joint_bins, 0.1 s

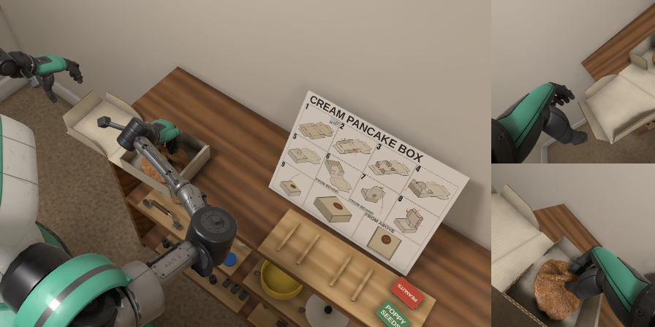R joints 78 10 -86 89 35 -74 69, 523 110 824, 0 0 -100, 97 23 0, 8, tips 15 32 125, 21 53 126, 4 55 126, -13 48 122, -27 49 109. L joints 2 49 24 116 52 -76 4, 478 420 898, 8 -1 -100, -100 3 -8, 74, tips 15 -2 125, 21 -91 125, 4 -91 125, -13 -92 122, -28 -94 108. Torso joints 220. Base. Camera 13 -578 1948, 45 35 -82, 61 -79 0

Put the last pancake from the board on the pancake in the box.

128 128 128 128 128 128 128 0 128 127 128 128 128 128 128 128 128 128 128 128 128 128 128 128 128 128 128 128 128 128 197 128 128 128 128 128 128 128 128 128 128 128 128 128 128 128 128 128 128 128
